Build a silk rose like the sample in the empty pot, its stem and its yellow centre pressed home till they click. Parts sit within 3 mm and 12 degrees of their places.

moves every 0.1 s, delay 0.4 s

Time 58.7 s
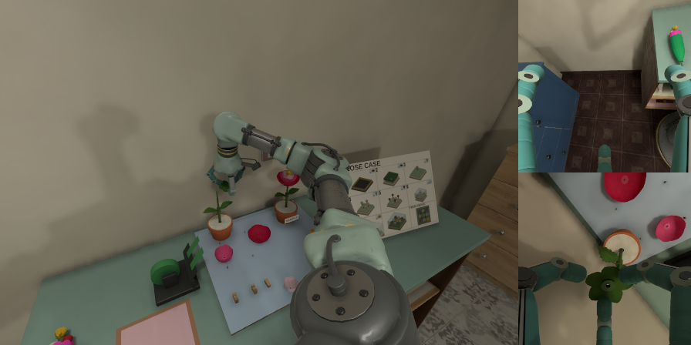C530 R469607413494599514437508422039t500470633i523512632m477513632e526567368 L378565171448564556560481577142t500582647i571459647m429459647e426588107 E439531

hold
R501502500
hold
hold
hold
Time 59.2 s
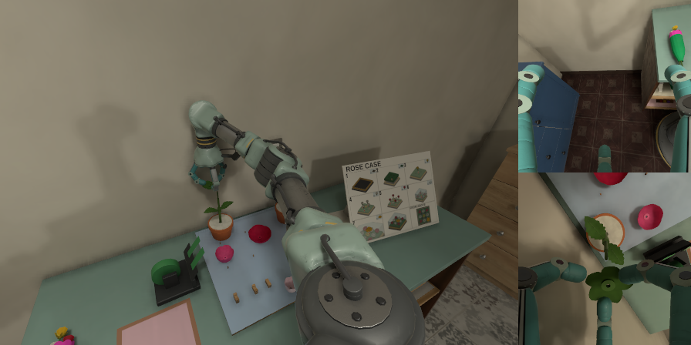C530 R459609413500600500444500417039t500470633i523512632m477513632e510566367 L379566171448564557560481577142t500582647i571459647m429459647e427589107 E439531

hold
hold
hold
hold
R509501498498500501500
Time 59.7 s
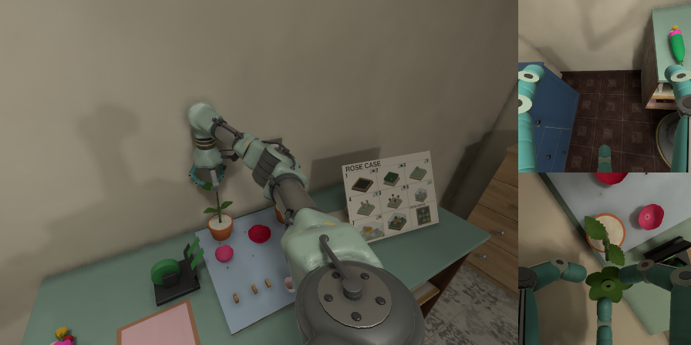C530 R459609413500600500444500417039t500470633i523512632m477513632e510566367 L379566171448564557560481577142t500582647i571459647m429459647e427588107 E439531

R516504498497499501500
R519507498496500502500
R516508499
R510508499498500501500
R505507499
R502507499
R501507499
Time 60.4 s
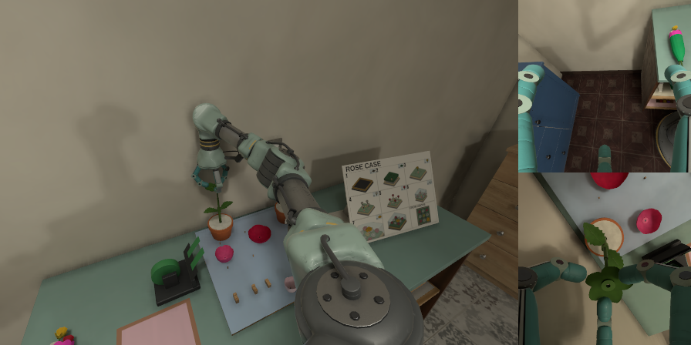C530 R463611412499600497444497417039t500470633i523512632m477513632e515567368 L379566171448564557560481577142t500582647i571459647m429459647e427588107 E439531

R501510499
R501513499
R501515499
R501515499
R501511499
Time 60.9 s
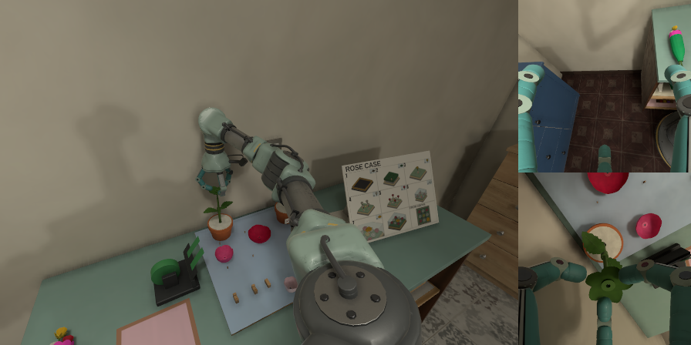C530 R464615412499600495444496417039t500470633i523512632m477513632e516569367 L379566171448564557560481577142t500582647i571459647m429459647e427588107 E439531

R501506499
hold
hold
hold
Rm502499500
